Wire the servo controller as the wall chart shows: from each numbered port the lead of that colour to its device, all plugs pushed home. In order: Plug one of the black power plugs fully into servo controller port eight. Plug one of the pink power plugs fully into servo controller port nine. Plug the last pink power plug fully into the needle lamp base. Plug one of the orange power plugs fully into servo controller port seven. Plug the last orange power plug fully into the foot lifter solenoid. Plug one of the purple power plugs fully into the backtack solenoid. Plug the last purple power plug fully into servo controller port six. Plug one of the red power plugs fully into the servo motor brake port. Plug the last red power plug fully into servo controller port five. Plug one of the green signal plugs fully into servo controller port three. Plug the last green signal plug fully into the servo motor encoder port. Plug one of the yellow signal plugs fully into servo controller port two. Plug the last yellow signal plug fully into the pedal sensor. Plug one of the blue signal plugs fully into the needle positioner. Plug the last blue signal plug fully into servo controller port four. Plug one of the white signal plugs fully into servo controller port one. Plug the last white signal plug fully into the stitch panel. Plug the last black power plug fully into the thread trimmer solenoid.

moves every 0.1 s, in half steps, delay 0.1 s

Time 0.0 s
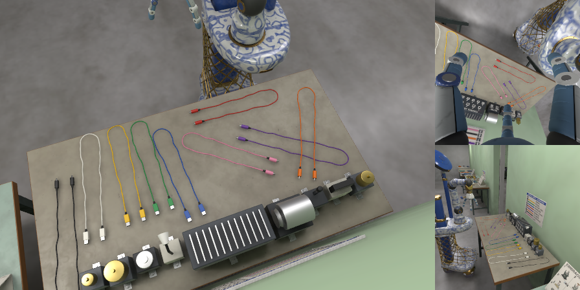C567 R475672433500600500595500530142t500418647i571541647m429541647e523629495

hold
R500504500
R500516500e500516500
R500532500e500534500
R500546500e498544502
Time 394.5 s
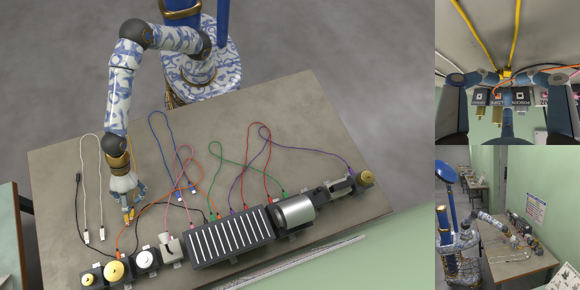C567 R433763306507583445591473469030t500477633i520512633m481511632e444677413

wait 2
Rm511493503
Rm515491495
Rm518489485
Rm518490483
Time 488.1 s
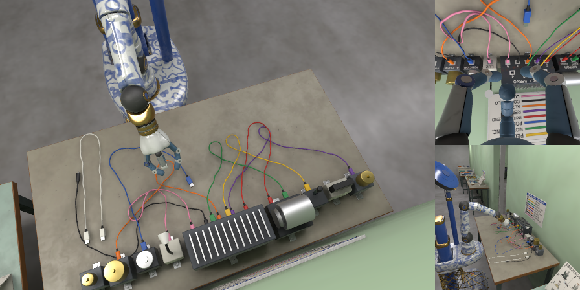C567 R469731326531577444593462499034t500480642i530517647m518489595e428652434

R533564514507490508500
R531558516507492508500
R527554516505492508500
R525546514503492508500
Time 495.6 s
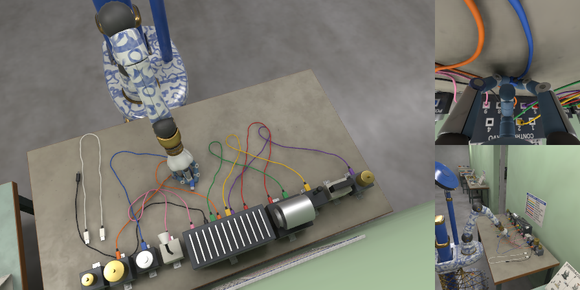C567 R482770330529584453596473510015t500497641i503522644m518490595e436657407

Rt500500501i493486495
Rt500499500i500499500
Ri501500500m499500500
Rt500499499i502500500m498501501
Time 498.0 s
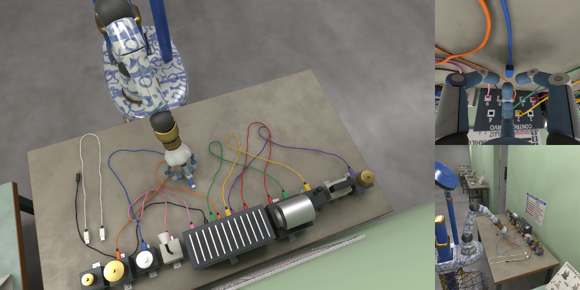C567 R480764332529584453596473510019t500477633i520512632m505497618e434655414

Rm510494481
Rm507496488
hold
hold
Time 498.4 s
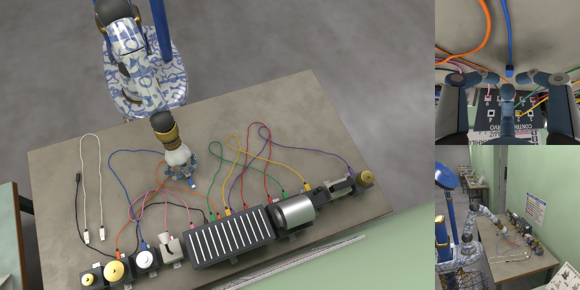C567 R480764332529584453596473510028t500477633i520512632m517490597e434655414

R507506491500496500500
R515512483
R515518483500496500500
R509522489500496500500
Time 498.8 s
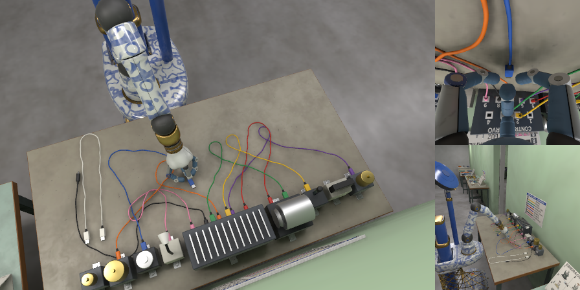C567 R482766330529584454596473512029t500477633i520512632m518490595e435656411

R504522494
R502518498
hold
hold
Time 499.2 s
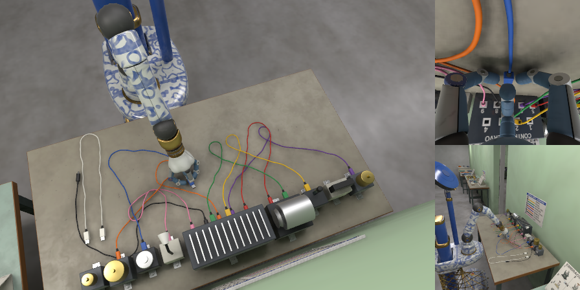C567 R483770329530584455595473513029t500477633i520512632m518490595e436658406

R500500500
hold
Rt500501504i490494503
Rt500514508i489493503
Rt500515507i487492500
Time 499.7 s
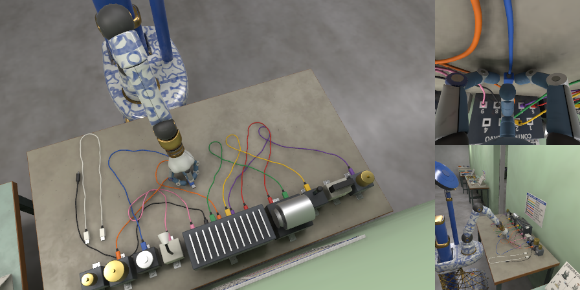C567 R483770329530584454595473513028t500477634i519511633m518490595e436658406

Rt500516505i485491494
Rt500519500i484488491
Rt500523495i485485489
Rt500529485
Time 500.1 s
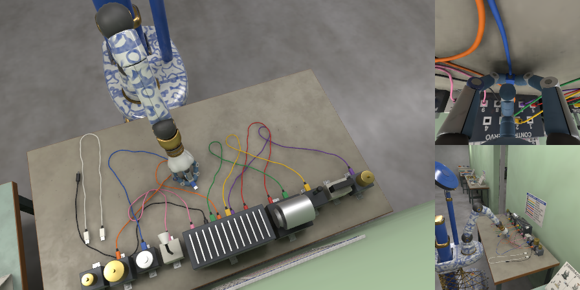C567 R483769329530584454595473513016t500492645i512515640m518490595e435658406

Rt500526482
Rt500516488
Rt500505494
hold
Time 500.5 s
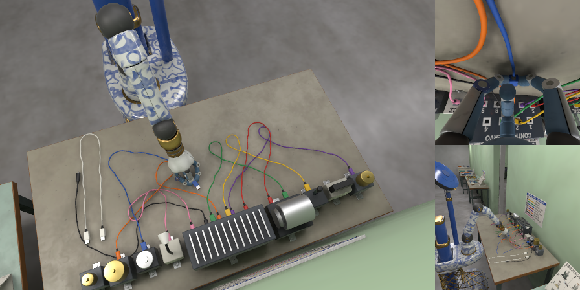C567 R483769329530584454595473513015t500498644i513520641m518490595e435658406

hold
hold
R498494500
R498482500
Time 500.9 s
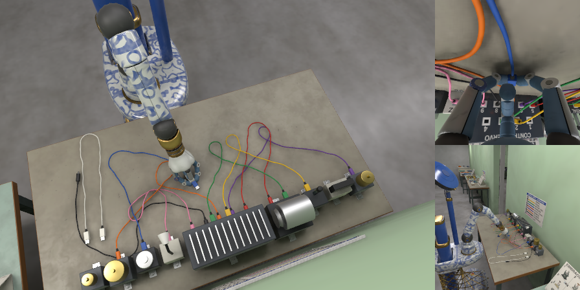C567 R483769329530584454595473513016t500494644i512517640m518490595e436658406

R502468494
R505456492t500505495
R503446492t500503495
R502436494500504502500t500503495
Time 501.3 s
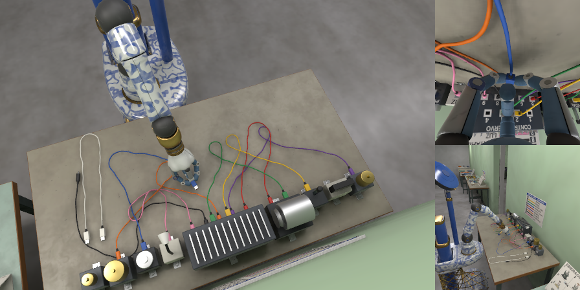C567 R484762328530584454595473513017t500489645i511514640m518490595e435656410

R497432482500510502500t500509493
R493434466500516502500t500517490
R492448446498522502500t500525486
R495462436498526502500
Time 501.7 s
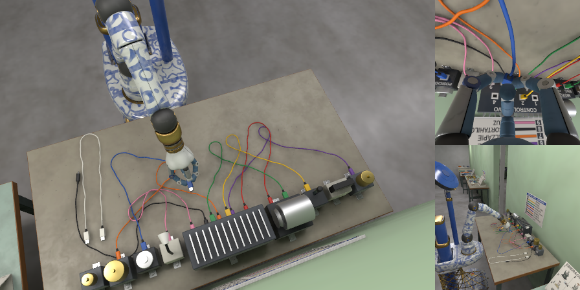C567 R483748322525584452596474505016t500487644i506513637m518490595e434655415

R499472428500528502500e536514467
R499474428498528502500t500511495
R502480446498520500500t500516490
R500488470498512500500t500519487
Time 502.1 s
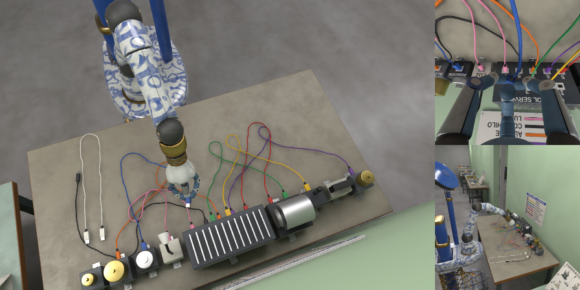C567 R482742308514584448596476486016t500490644i505516637m518490595e441657409

R499494488t500521486
Rt500523485
Rt500524483
hold
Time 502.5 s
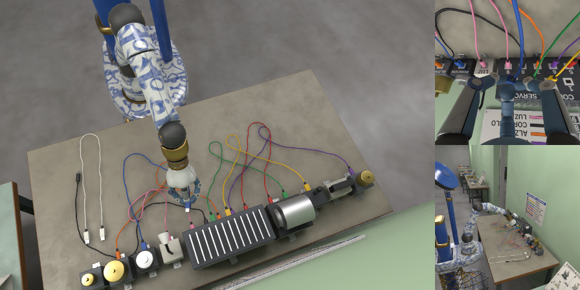C567 R482741305512584447596476483015t500493643i505518637m518490595e443659407

hold
hold
R504504496498490506500
R505510492497480512500
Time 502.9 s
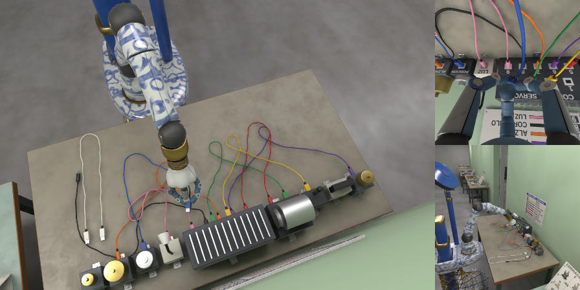C567 R482741305512584447596476484015t500494643i505519637m518490595e443658407

R507512489495478514500
R507510489495478514500
R509510489497478512500
R507514487497480512500
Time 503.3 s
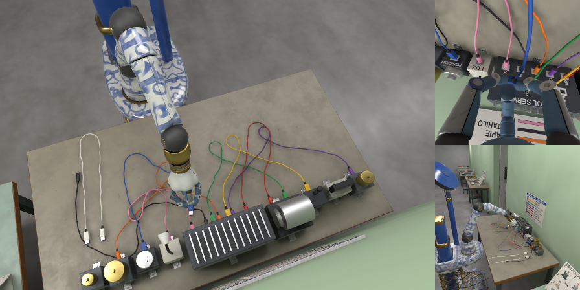C567 R484744303512584447599486501015t500494643i504519637m518490595e444660405

R507516487497482510500
R509514487497484510500
R508514479497486508500
R512514473496490506500
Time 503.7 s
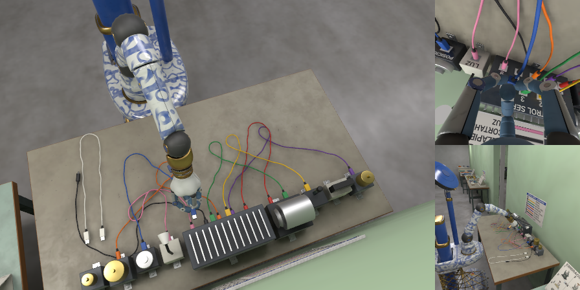C567 R486747300512584447599494514015t500494643i504519637m518490595e445661401

R510510473498494504500
R510504477
R505500484
R503500492
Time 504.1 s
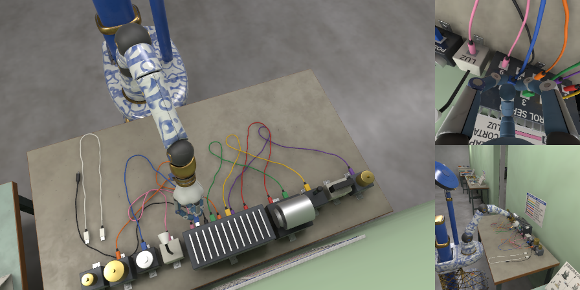C567 R488749294512584446598497518015t500494643i505519637m518490595e447665396

hold
R500498498
hold
hold
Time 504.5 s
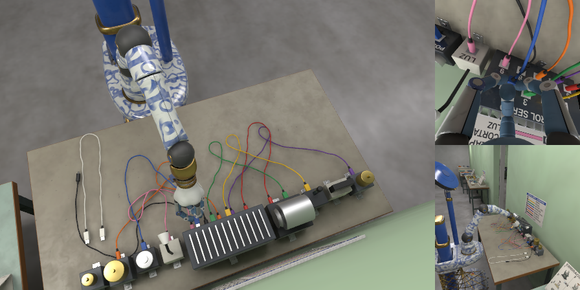C567 R488749294513583446598497518015t500494643i504519637m518490595e447665395

hold
R496500498504488494500
R494500496505478492500
R493498492504484494500
R501498492
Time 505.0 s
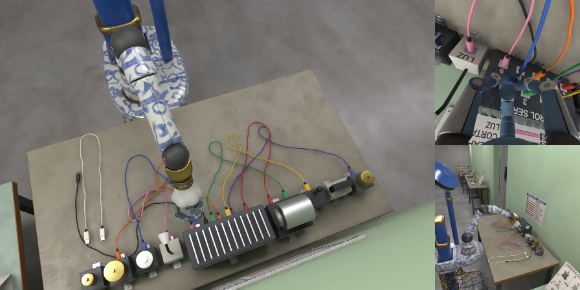C567 R488749293519584449597493525015t500494643i505519637m518490595e443665393

R505500492502498498500
R503500490
R503500488
R507500485
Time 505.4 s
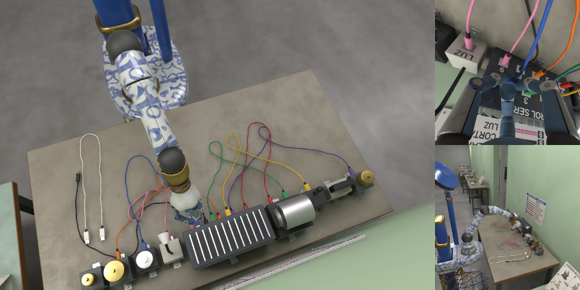C567 R488748292522584451596491528015t500494642i505520637m518490595e441666391

hold
R504500494
hold
hold
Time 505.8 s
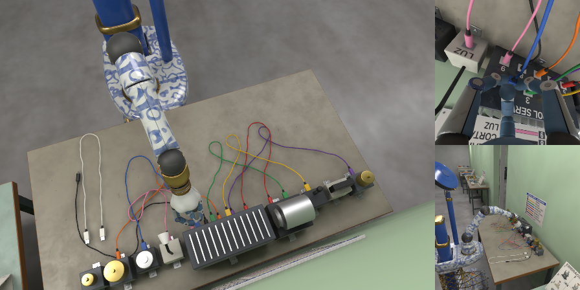C567 R488748290522584451596491528015t500495642i505520638m518490595e442667390

Rt500482500i512506498
Rt500481501i521499503
Rt500481500i529496506
R500500500t500493499i520498507
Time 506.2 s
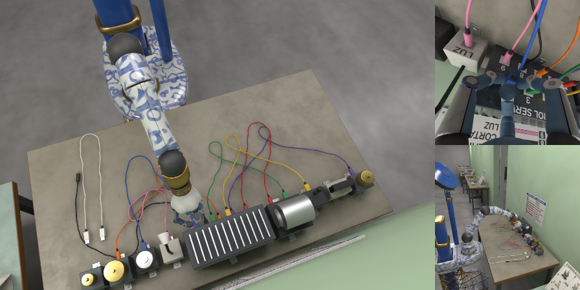C567 R489748290522584451596491528021t500488641i510520636m518490595e442667390

Rt500503499i503499505
Rt500507500i494499504
Rt500507500i492498502
Rt500504500i495497501
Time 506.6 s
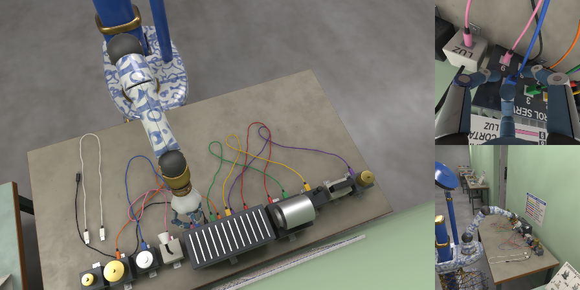C567 R489749290522584451596491528035t500479641i530517645m518490595e442667390

hold
hold
R498498504502512494500
R499498508505526488500
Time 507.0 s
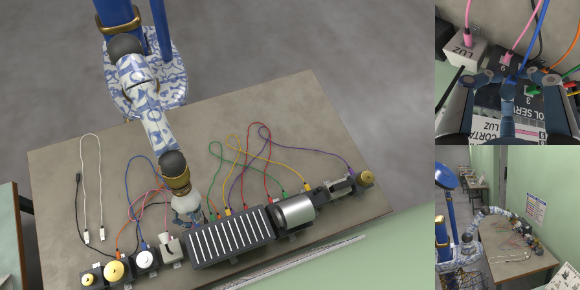C567 R489749290522584451596491528028t500483641i525514646m518490595e442667390

R499498510505530486500t500500501
R497498508505530486500
R497498508505526488500
R499498510505522488500
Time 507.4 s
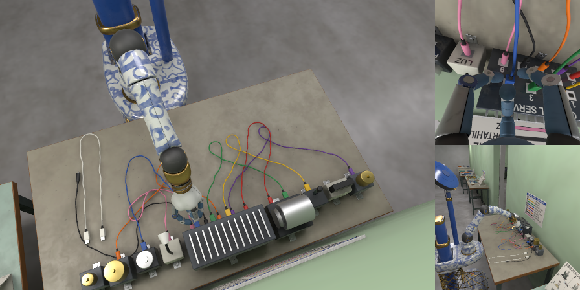C567 R488748291520584449598481508028t500483642i525514646m518490595e444666392

R499498508505520490500
R499498508503518492500
R500500504502512494500
R500500502
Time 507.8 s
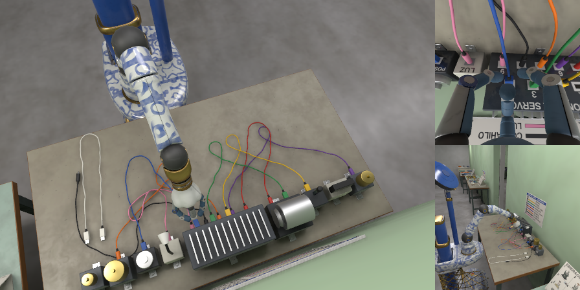C567 R488748293519584449596474494028t500483642i525514646m518490595e445665394

hold
hold
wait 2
R500502502
hold
